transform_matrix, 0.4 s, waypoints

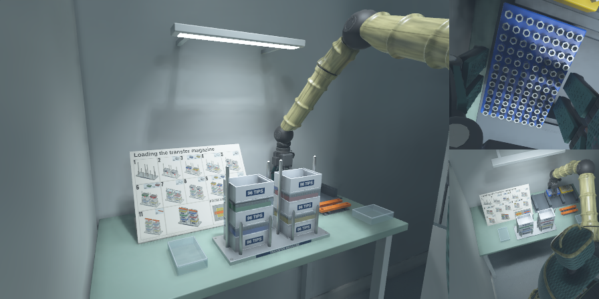R 744 -611 57, 0 -1 -100, -91 41 0, 85. Base. Camera 216 389 423, 65 -74 -18, -75 -66 0
matrix: -0.409 -0.912 -0.001 0.744 -0.912 0.409 -0.011 -0.611 0.011 -0.004 -1.000 0.057; gripper: 0.085
base: 0.000 0.000 0.000

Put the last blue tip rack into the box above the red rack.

matrix: -0.409 -0.912 -0.001 0.745 -0.912 0.409 -0.012 -0.610 0.011 -0.004 -1.000 0.056; gripper: 0.062
